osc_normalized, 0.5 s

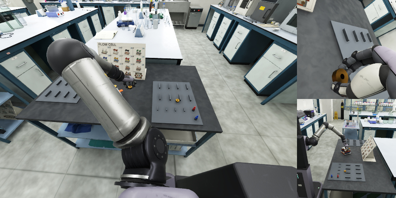R 219 -589 135, 0 -1 -100, -82 -57 1, 19, tips 13 24 104, 20 56 105, 5 56 105, -9 36 47. Base. Head -86 49. Camera 56 -80 605, 5 -66 -75, -100 -7 0

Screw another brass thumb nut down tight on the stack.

[0.659, 0.307, -0.006, 0.003, -0.007, -0.152, 0.89, 0.000, 0.000, 0.000, 0.000, 0.000, 0.000, 0.000, 0.000, 0.000, 0.000, 0.000, 0.000, 0.000, 0.000, 0.000, 0.000, 0.000]
